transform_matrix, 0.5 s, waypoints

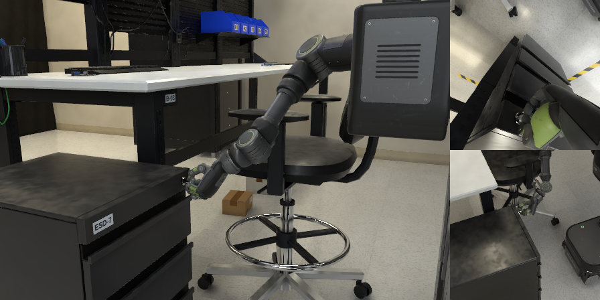R 547 -115 652, 100 0 0, 0 32 -95, 0, tips 17 42 97, 22 58 96, 7 50 61, -12 47 55, -25 45 51. Camera 17 778 975, 41 -88 -22, -91 -42 -1
matrix: 0.000 -0.004 1.000 0.547 -0.949 0.316 0.001 -0.115 -0.316 -0.949 -0.004 0.652; gripper: 0.000; thumb: 0.017 0.042 0.097; index: 0.022 0.058 0.096; middle: 0.007 0.050 0.061; ring: -0.012 0.047 0.055; little: -0.025 0.045 0.051

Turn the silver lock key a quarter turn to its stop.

matrix: 0.001 -0.002 1.000 0.527 -0.951 0.310 0.002 -0.112 -0.310 -0.951 -0.002 0.654; gripper: 0.001; thumb: 0.017 0.038 0.097; index: 0.022 0.061 0.096
